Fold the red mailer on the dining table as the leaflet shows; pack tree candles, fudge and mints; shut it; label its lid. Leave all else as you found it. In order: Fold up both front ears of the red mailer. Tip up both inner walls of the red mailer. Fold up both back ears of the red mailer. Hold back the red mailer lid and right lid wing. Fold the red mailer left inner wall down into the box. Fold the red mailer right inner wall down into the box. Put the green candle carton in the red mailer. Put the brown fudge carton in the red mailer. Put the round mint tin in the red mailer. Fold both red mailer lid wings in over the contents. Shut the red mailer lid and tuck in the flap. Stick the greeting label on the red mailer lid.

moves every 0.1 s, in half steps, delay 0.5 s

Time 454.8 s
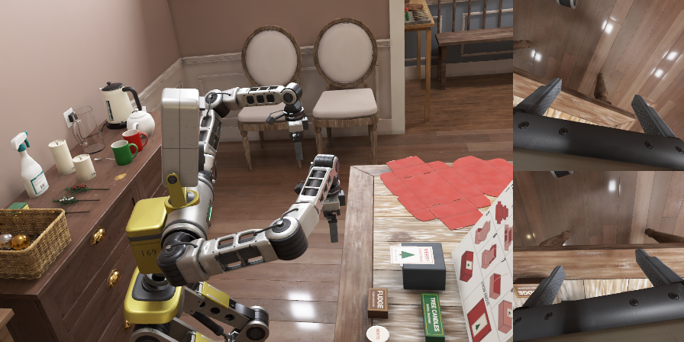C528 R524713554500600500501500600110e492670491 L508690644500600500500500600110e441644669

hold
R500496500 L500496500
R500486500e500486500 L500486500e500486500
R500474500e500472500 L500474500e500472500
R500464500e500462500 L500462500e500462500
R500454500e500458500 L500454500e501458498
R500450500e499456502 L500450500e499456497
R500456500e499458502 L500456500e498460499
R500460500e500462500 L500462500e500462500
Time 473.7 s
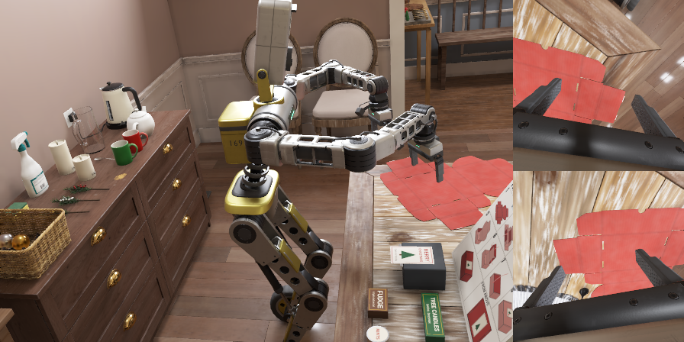C528 R607702598510599512466492594110e546648546 L588705672502599490482510598110e554654742

hold
hold
R506540499498500499460 L506540499500500500460
R509580497498500499460 L511582498500500500460
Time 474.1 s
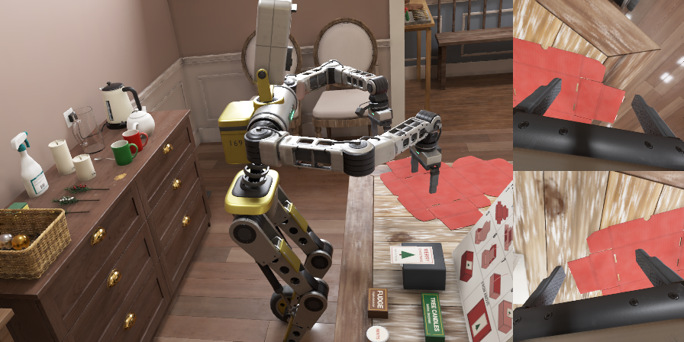C528 R603705592498599511482489598110e545650544 L588705672502599490482510598110e554654742

R512598496500500500460 L511598498499500502460
R514594497501500498473 L511594498500500500474
R512594496 L511594498e507530486
R511588498 L511588498e507526486
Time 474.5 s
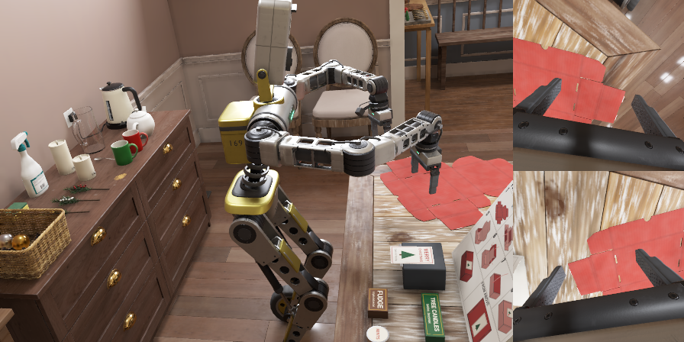C528 R603706592498599510482489598110e545651544 L588706672502599490482511598109e554654742

R506564499 L506562499
R502536501 L501536498
R500520500 L501520498
R500512500 L501514498
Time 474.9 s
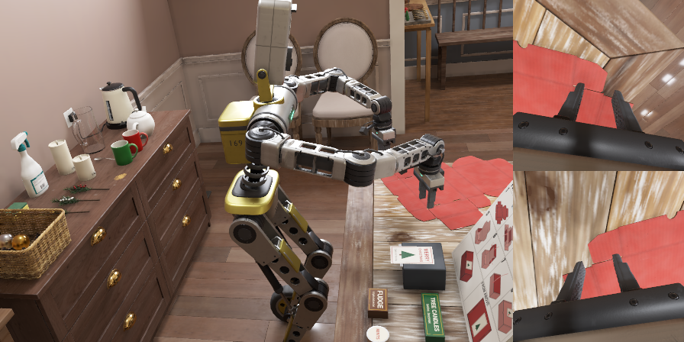C528 R606727591498599510482490598044e546661548 L591728672501599490482510598044e555662740

R500508500 L500510500
hold
hold
R501504503 L502506497497500501500
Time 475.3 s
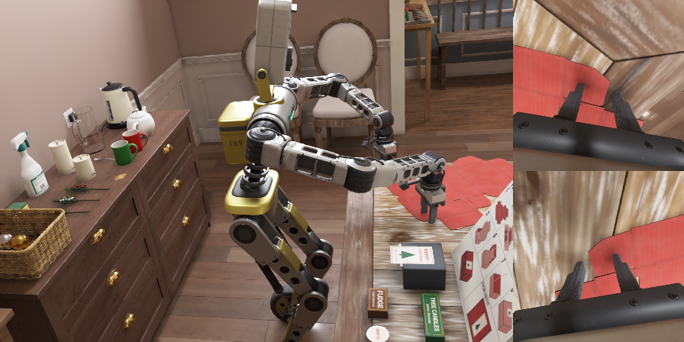C528 R607740591499599510482490598044e546668552 L592740671502599490482510598044e556666737

R500500507500498500500 L502502494
R501500510 L502502489
R498500513502500501500 L503502485
R500500512 L504502483
R499500509 L504502483
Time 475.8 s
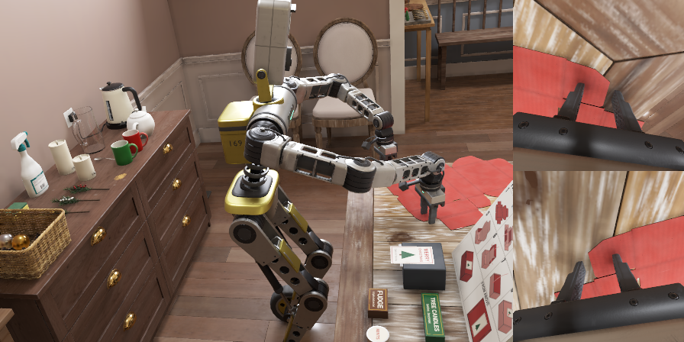C528 R607740591499600510482490598044e546668552 L592740671502600491482509598044e556667737

R498500506 L502502487
hold
hold
R501492503 L500494493
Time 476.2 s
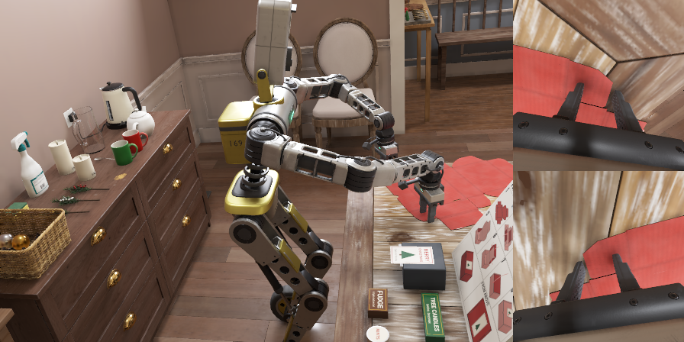C528 R606740593498600510481490598044e546668553 L592740670502600491481509598045e557667736

R501482503 L500484493
R500474507 L501474491
R498472511 L502470489
R498472513 L502468487
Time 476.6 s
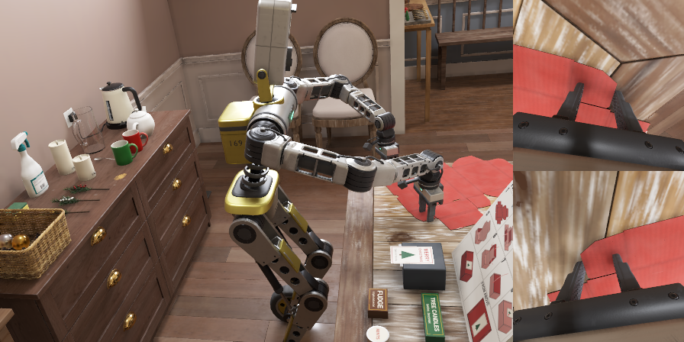C528 R606740594498600510482490598044e546668553 L592740669502600491481509598045e558667735

R497472515 L503470485
R497480515 L502480487
R498494506
R502516489 L497512508
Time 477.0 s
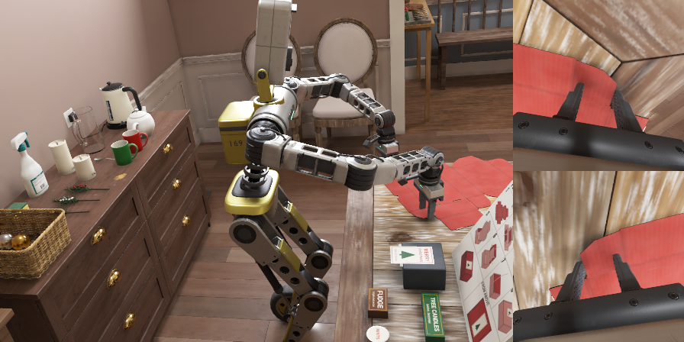C528 R606736594499600509482491598045e547667553 L592737668502600490482510598045e558666735

R504534476 L495530523
R504538479 L496538524
R502534489 L498534511
R501522498 L501520503
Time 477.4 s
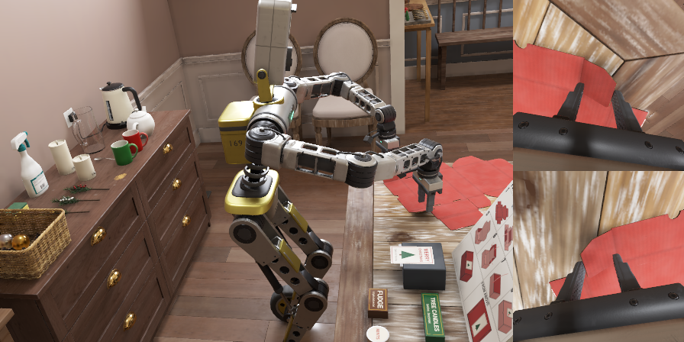C528 R606731596499600509482491598044e547665552 L593732666502600490482510598045e558665735

Re502494501
R500500500 L500500500
hold
L499500497
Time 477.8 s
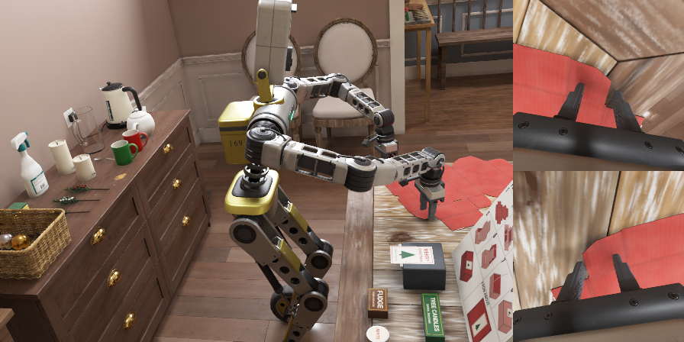C528 R607738593498599510482490598044e546667552 L592738670502599490482511598044e556666737

R501500503 L500500488498498499500e507496493
R500500507503498499500 L503500481
R501496506504498501500 L503496485497500501500
R501490503504500501500 L500490493496500499500
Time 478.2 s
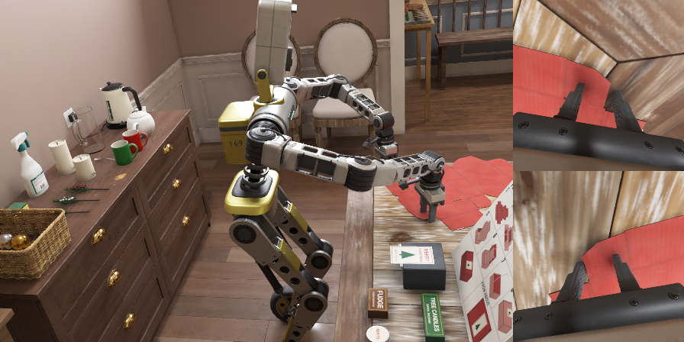C528 R607740592498599510481490598044e546668553 L592740670502599489482511598044e556668736

R498478506506500502500 L502478494492500497500
R498468511509500501500 L502468489489500498500
R497460519512500503500 L503460481487500498500
R495456530517500504500 L505454470485500497500
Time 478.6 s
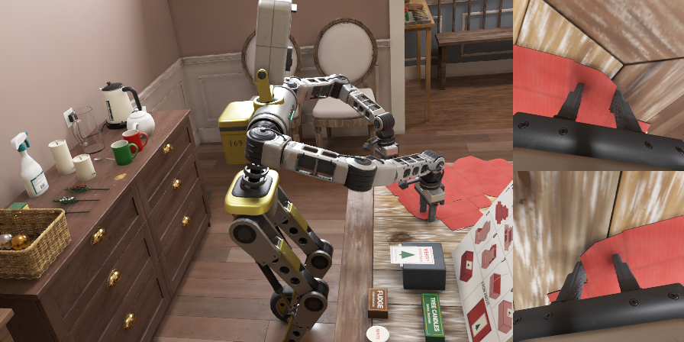C528 R607740593498599511481489597044e546668553 L592740668502599489481511598045e557667735

R491460542519500503500 L509460458483500496500
R489472553519500503500 L511470447481500497500
R489482560518500505500 L511480440479500496500
R487490563521500504500 L511490436479500496500
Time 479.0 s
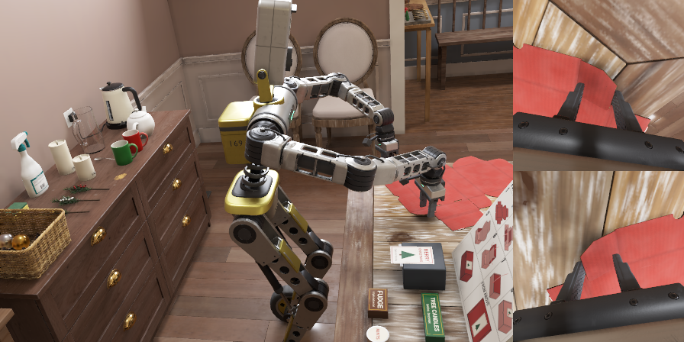C528 R607734594497599516481483597044e546667551 L593734666503598483481517597045e556666737

R487508563521500504500 L511508436479500496500
R488526559521500504500 L512526441479500496500e509522479
R493538543518500502500 L509538458482500498500
R497540527511500502500 L506540473489500498500
